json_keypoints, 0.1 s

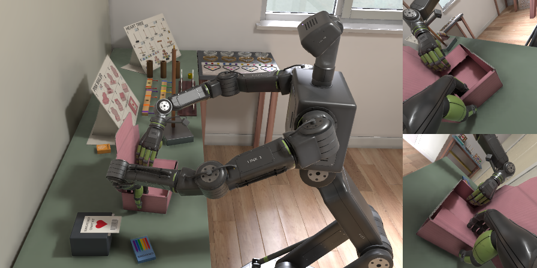R 588 -49 840, 14 15 -98, 5 99 16, 50, tips 15 15 125, 21 80 125, 4 79 126, -12 79 122, -27 81 109. L 578 157 812, -3 0 -100, 14 99 0, 4, tips 15 -38 125, 22 -57 125, 4 -55 125, -13 -53 122, -28 -54 109. Base. Camera 263 1307 1755, 9 -87 -49, -99 -12 4
{"right": {"points": [571.3, -66.8, 957.2, 586.5, -83.5, 834.3, 590.2, -14.7, 845.2], "thumb": [14.6, 14.7, 124.7], "index": [21.4, 80.3, 125.3], "middle": [4.1, 78.5, 125.7], "ring": [-12.4, 78.6, 122.0], "little": [-27.4, 80.5, 109.3]}, "left": {"points": [582.1, 156.6, 932.3, 579.7, 168.7, 812.4, 576.4, 145.1, 812.4], "thumb": [15.3, -37.6, 125.0], "index": [21.6, -57.5, 125.1], "middle": [3.9, -55.2, 125.0], "ring": [-12.7, -53.3, 121.6], "little": [-27.6, -53.5, 109.1]}, "base": [0.0, 0.0, 0.000]}

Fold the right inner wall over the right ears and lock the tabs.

{"right": {"points": [574.7, -59.3, 947.2, 586.9, -82.0, 825.9, 590.4, -19.9, 830.7], "thumb": [15.6, 22.6, 123.7], "index": [20.4, 77.3, 125.3], "middle": [4.1, 76.5, 124.7], "ring": [-12.5, 74.7, 122.0], "little": [-27.9, 76.7, 109.3]}, "left": {"points": [582.3, 156.7, 933.0, 579.6, 166.8, 813.0, 576.8, 147.0, 813.1], "thumb": [13.3, -60.3, 116.1], "index": [20.7, -46.7, 121.0], "middle": [4.1, -46.3, 120.2], "ring": [-11.8, -50.5, 120.2], "little": [-27.6, -53.6, 109.0]}, "base": [0.0, -0.1, 0.000]}
